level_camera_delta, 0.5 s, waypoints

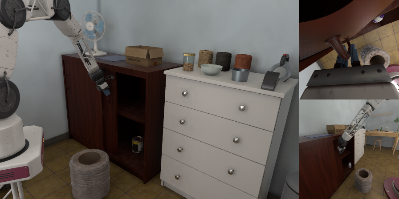R -325 549 1733, 39 88 25, 57 -2 -82, 11. Camera 1212, 1 32 95, 100 -3 0

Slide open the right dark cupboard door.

R500500505502499501546
